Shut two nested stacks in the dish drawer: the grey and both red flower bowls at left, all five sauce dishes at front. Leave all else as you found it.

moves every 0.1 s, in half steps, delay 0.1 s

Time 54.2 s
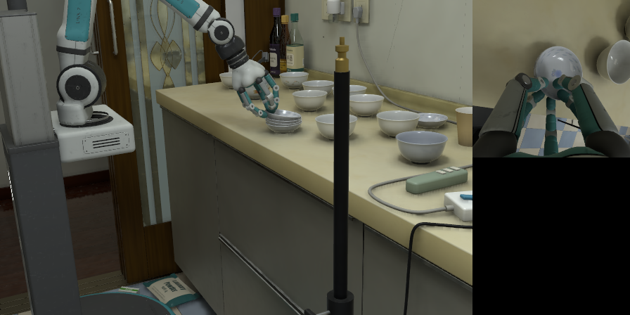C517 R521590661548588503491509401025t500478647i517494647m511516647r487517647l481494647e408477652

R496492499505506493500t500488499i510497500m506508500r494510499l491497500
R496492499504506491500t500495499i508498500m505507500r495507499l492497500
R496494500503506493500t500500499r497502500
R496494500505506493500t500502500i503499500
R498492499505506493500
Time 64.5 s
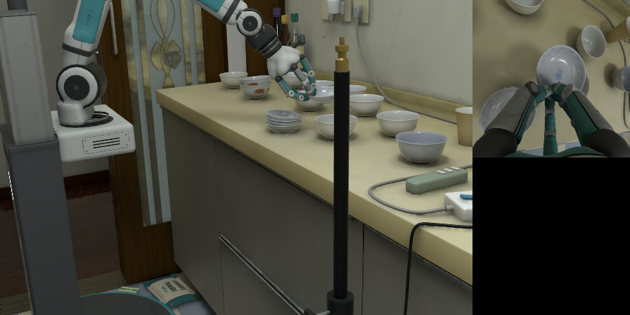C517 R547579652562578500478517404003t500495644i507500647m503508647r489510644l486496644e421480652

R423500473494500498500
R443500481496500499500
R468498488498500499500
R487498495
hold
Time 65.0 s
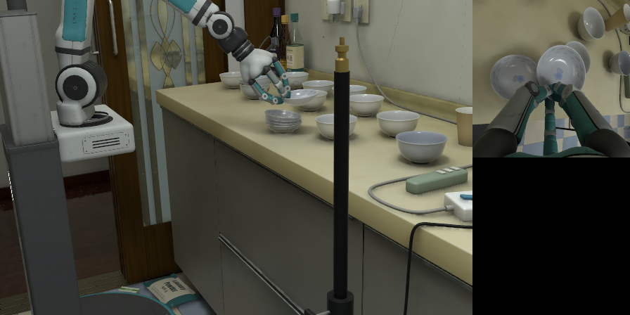C517 R531579647564577498479515403003t500495644i507500647m503508647r489510644l486496644e405477651

R501498498
hold
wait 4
R501500498
hold
hold
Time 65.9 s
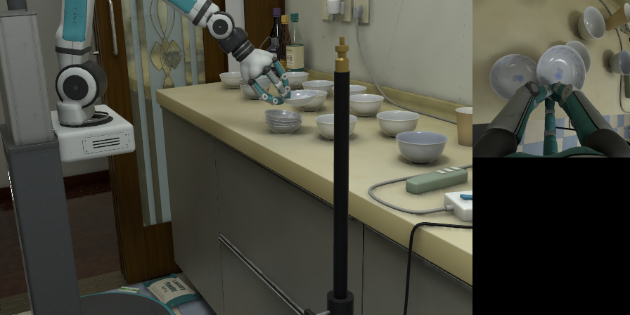C517 R532579647563577498478515403003t500495644i507500647m503508647r489510644l486496644e405477651

hold
R487502517500496506500
R475506533499492513500
R462508550499488519500
R456512558500484523500
R466520549498486521500
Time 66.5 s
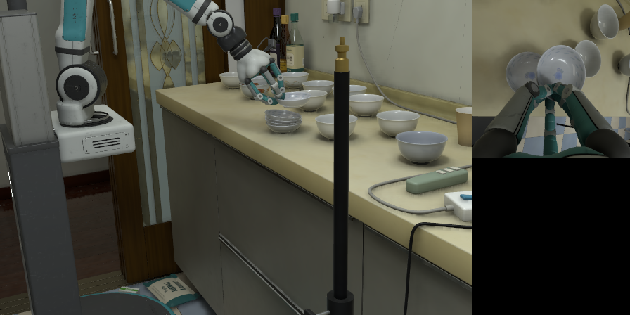C517 R527581654556583500482512402003t500495644i507500647m503508647r489510644l486496644e404477652

R478528530499492515500
R489530513
R495524502
R498514499
hold
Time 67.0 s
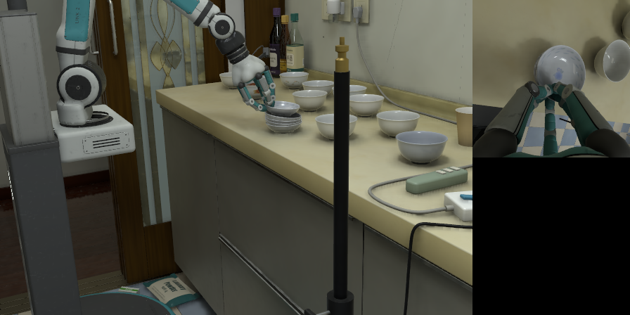C517 R521588661547588503488510401003t500495644i507500647m503508647r489510644l486496644e406477652

hold
hold
Rt500519486i467508471m483472472r518480481l527508480
Rt500511491i477505481m489480482r514486488l520506487
Rt500497499i496499494m500496494r506497498l506502497
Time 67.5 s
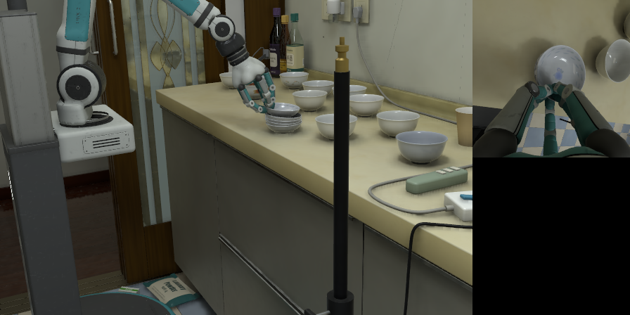C517 R521588661547588503488510401003t500495644i507500647m503508647r489510644l486496644e407477652

Rt500488502i509495499m507506499r500505502l497499502
Rt500488503i509496500m507507501r499506503l496498503
hold
Rt500495502m503505502r501504502l499498501
Rt500497501m501502501
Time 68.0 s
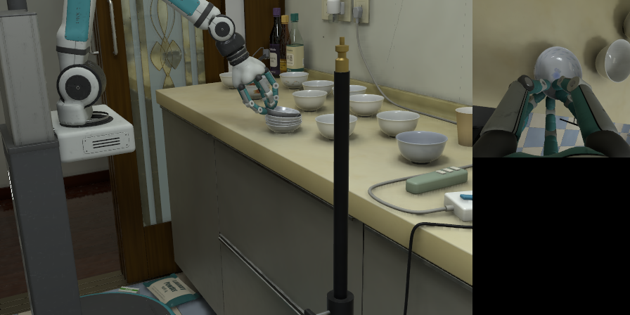C517 R521588661547588503488510401020t500483646i516495647m510513646r488515647l482494647e407477652

Rt500496500i502499500m501502500r501503500l499499499
R498496499501500496500t500494500i505498500m503504500r499504499l496499499
R496494499504504495500t500493500i508497500m505506500r496506499l493498500
R494492498505506493500t500492500i510497500m506508500r494507499l491497500
R496494499503504493500t500494500i508497500m505507500l492498500
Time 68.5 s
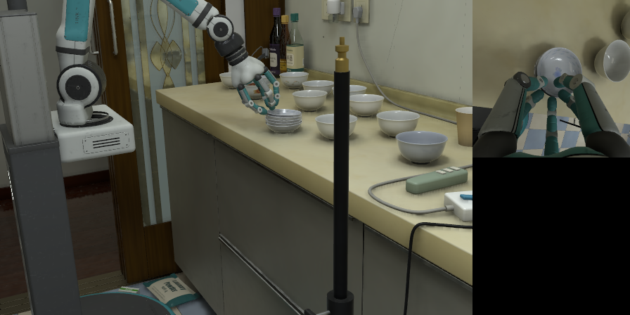C517 R521588661549587504487511402031t500475647i521493647m513518647r487520647l478493647e406477652

R497492497503504493500r496503500
R497492497503506493500r498501500
R496492499505506493500
R496494499505504493500
R497494497503504493500
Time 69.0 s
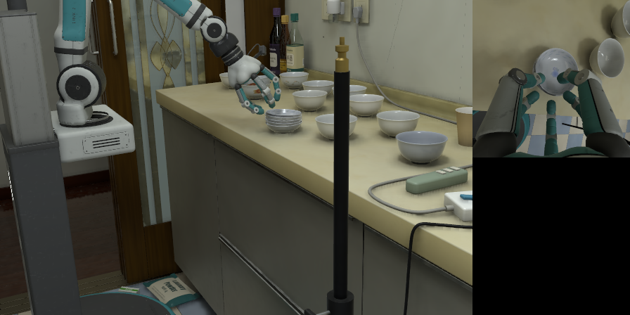C517 R520586661555584504483516403045t500470647i529490647m518525647r482525646l471491647e402476652

R497492497504504491500
R494490498502502488500
R494488498501502485500
R498478499501500485500
R500474500501500487500
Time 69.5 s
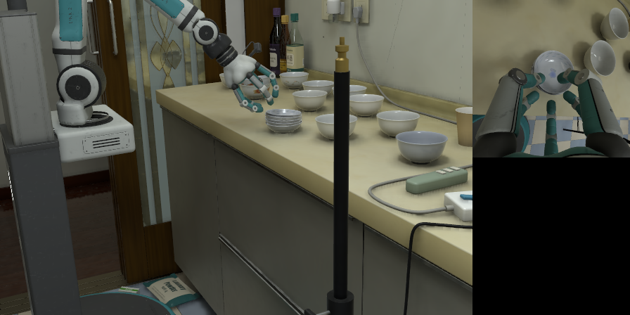C517 R520584661563578504482520404046t500470647i529490647m518525647r482525646l471491647e397476652

R501478498501500492500
R501490498500500496500
R501496498
hold
hold
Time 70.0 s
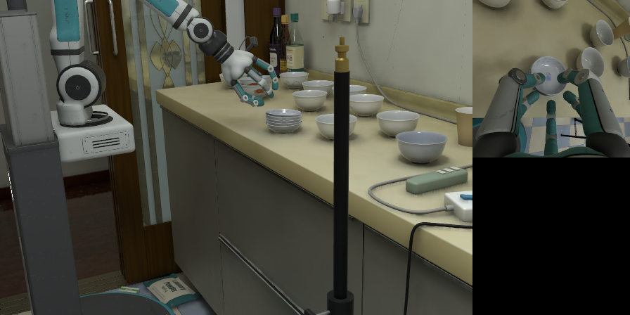C517 R520579661568573504484521404046t500470647i529490647m518525647r482525646l471491647e394476651

R501500496t500502499i499501500m500499500
R515498482501504498500m499499500l501500500
R532498467502508494500t500505498i494502498m496495498r503496498l506502498
R550498448501512492500t500501500i499500500m499499500r501499500l501500500
R562496434500514489500i498501499m499498499r501499500l501500500
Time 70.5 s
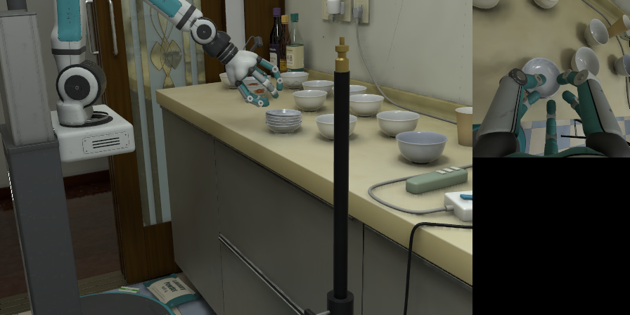C517 R525579656570571502480522404040t500473646i526492646m516522646r483523646l473491646e396476652

R570496424500514489500i501500501m501501501r500500501
R572496418500514489500
R573494416500514489500
R573494414499514491500
R573494414500514496500
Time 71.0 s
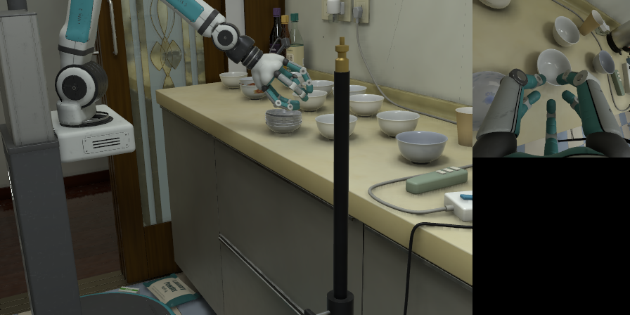C517 R544578636576565492470524408041t500472646i527491647m517523647r483523646l473491646e413478650

R571492414499512497500
R569492415500512500500
R569494415499512502500
R569494415499510502500
R569494415499510502500
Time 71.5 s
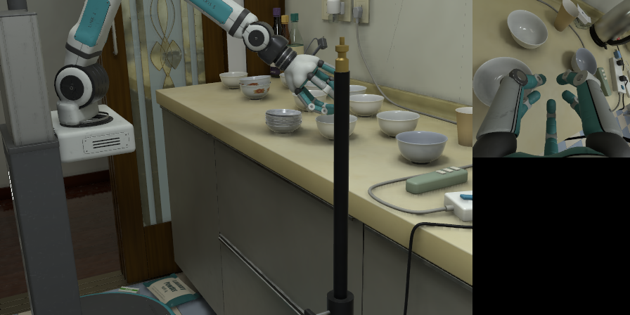C517 R564577614574565483460524412041t500472646i527491647m517523647r483523646l473491646e430484644

R570492418501510503500
R570492418501510503500
R567494421500508500500
R562494427498508499500
R550494442498506499500
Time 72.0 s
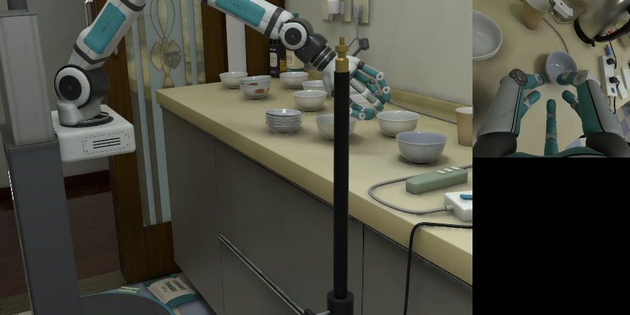C517 R584576592571567478452523416041t500472646i527491647m517523647r483523646l473491646e447495635

R535494458500504500500
R517494477
R505496491
hold
hold
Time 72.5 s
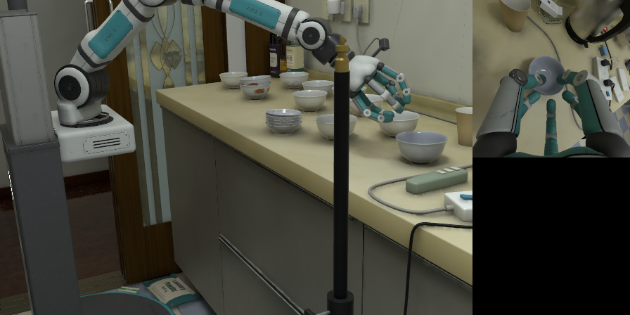C517 R591576584570567476450523417041t500472646i527491647m517523647r483523646l473491646e455503631

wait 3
R497496501
hold
R497496503
hold
R497496501
R498500499
R498518499
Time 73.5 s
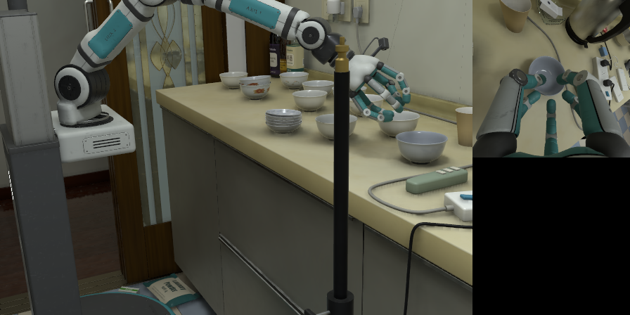C517 R591575584570567476450523417041t500472646i527491647m517523647r483523646l473491646e454503631

R500538500
R503552499
R504554500
R505544498
R505530498
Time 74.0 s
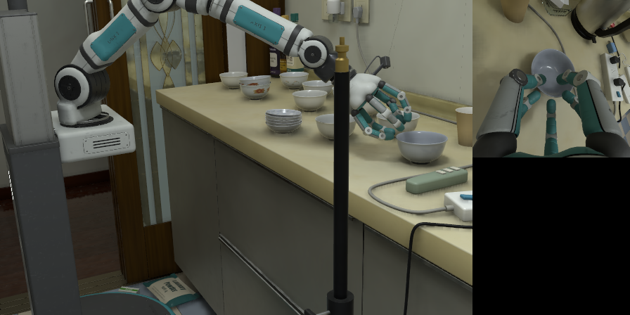C517 R592587584570567476450523417041t500472646i527491647m517523647r483523646l473491646e458506630

R505522498
R505520498t500501500i498501500m499498500r501499500l501500500
R503512499t500504500i495502500m497496500r503496500l504501500
R498504499i495502500m496496500
Rt500504500i494501500m496496500r503496500l504502500
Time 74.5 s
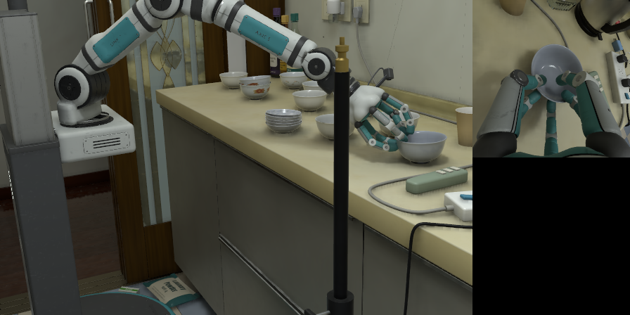C517 R594593583570567476450523417036t500474646i524493647m516521647r485521647l475492646e461510629

R497500501t500505500i494501499m496495499r500500499l504502500
R497502503i494502499m496495499l504502500
Rt500505500i495502500m496495500r500501500l499500500
R497502501t500505500i496502500m496496500l499499500
R498502499t500505500i496501500m496496500r499501500
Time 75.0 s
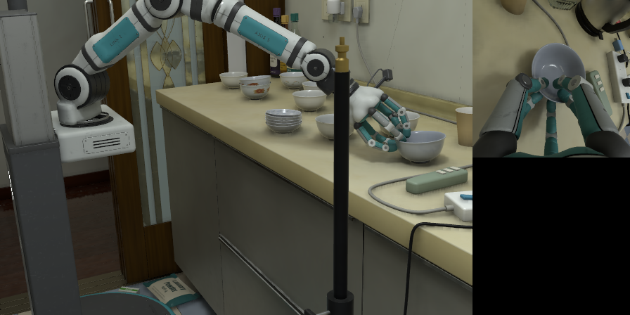C517 R593594583570567476450523417026t500481647i516495647m511514647r485521646l477493647e461510629

R496502499t500505500i495502500m496496500
R496502500t500505500i495501500m496496500
Rt500505500i495502500m496495499
Rt500505500i494502500m496495499
Rt500506500i494502501m495494501
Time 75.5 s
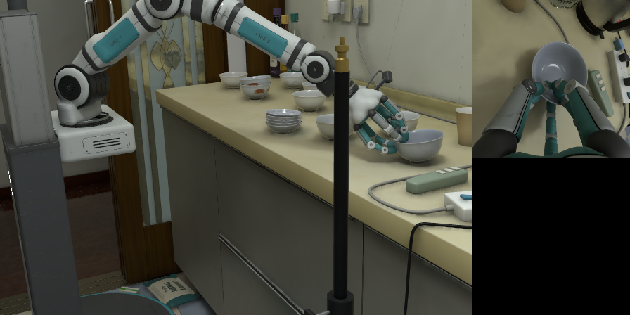C517 R593595583570567476450523417018t500488647i511496647m507509648r484522646l476492647e461510629

Rt500506499i492503501m495493501
Rt500506499l501500500
Rt500511493i482505487m490485487r508490495l513504494
Rt500519486i471509474m483474474r515480487l525508485
Rt500525481i464511464m482470466r520474480l532510478
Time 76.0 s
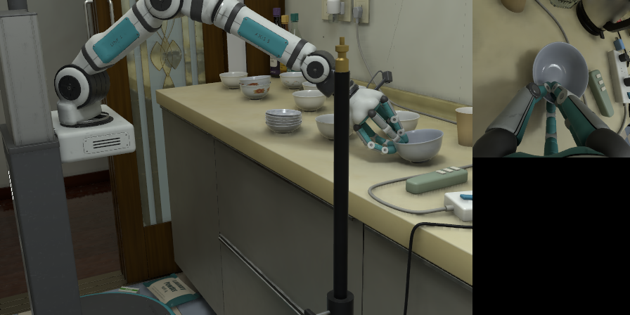C517 R593595583570567476450523417010t500492647i508499650m498505647r485520646l480493646e461510629

Rt500522484i466508468m487474473l527509481
Ri466507470r517476481
Rt500520485m488475475r517479482
hold
R497492501
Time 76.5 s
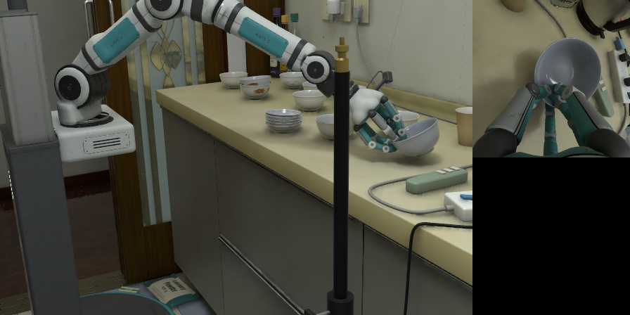C517 R593595583570567476450523417005t500495645i507502647m497504644r486515644l483494643e461511629

R496474505
R493456512
R483450539500496500500
R474456567500492500500
R466466590499488502500
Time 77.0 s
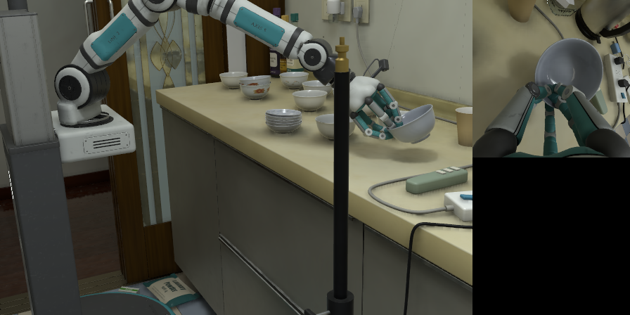C517 R591587589570567477451523416005t500495645i508502647m497504644r486514644l484494643e458506631

R462474599499486502500
R461476603501486503500
R460476605500486504500
R460478605500486504500
R462478605499484502500
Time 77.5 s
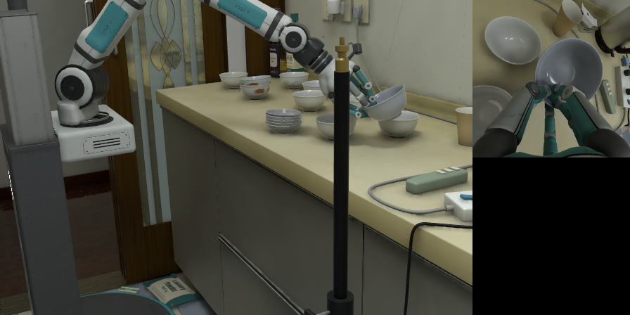C517 R581581616571569486461521410005t500495645i507502647m497504644r486514644l484494643e447494641

R463480604499484502500
R461480603499482502500
R461482603499482502500
R463482604500482500500
R462484605500482500500
